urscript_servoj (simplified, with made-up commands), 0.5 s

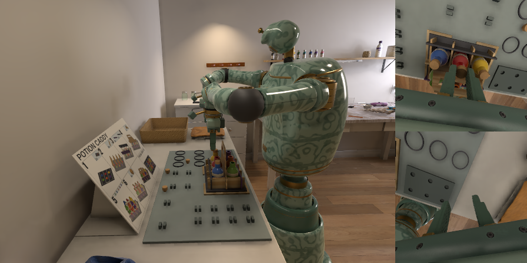R joints 106 53 -98 125 126 -104 69, 398 -211 183, -1 0 -100, 57 -82 -1, 42. L joints 99 36 -92 120 122 -106 117, 405 120 168, 1 0 -100, -1 -100 0, 19. Torso joints 306. Base. Camera 470 970 496, -1 -95 -30, -100 1 -3
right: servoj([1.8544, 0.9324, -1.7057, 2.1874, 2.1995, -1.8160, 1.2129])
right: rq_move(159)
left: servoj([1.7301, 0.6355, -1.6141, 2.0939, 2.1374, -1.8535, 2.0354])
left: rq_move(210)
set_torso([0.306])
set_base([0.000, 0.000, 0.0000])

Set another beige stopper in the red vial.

right: servoj([1.8549, 0.9319, -1.7059, 2.1878, 2.1991, -1.8162, 1.2138])
left: servoj([1.7002, 0.6339, -1.6261, 2.0993, 2.1042, -1.8356, 2.0361])
left: rq_move(255)
set_base([0.000, 0.000, -0.0003])
